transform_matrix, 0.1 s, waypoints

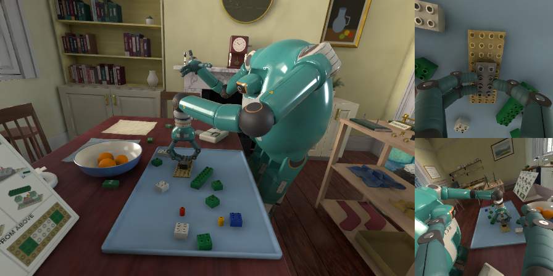R 352 -217 375, 8 99 -11, 95 -11 -28, 126, tips 0 -75 146, 12 74 147, -12 74 147. L 447 126 42, -3 1 -100, -97 25 3, 25, tips 0 23 131, 12 -19 131, -12 -19 131. Base. Camera 526 843 427, -22 -90 -37, -98 21 5
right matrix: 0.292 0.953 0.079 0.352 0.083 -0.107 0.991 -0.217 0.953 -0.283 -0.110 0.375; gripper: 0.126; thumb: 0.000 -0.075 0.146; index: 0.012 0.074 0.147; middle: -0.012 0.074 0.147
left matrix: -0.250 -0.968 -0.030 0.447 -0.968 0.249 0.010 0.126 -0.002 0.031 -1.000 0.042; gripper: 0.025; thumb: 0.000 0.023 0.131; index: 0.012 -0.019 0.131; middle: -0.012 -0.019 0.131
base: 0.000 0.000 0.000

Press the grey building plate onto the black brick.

right matrix: 0.292 0.954 0.074 0.351 0.084 -0.103 0.991 -0.218 0.953 -0.283 -0.110 0.376
left matrix: -0.249 -0.968 -0.029 0.447 -0.968 0.249 0.010 0.126 -0.003 0.030 -1.000 0.035; gripper: 0.010; thumb: 0.000 0.004 0.119; index: 0.012 -0.004 0.123; middle: -0.012 -0.004 0.123
